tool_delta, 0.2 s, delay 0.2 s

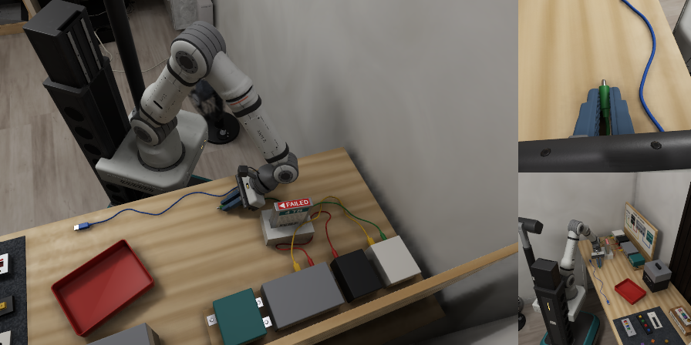R -16 925 481, -70 69 -18, -26 0 97, 10. Base. Camera 940, 7 84 54, 100 -9 0

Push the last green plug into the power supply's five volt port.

R500498460514499490490
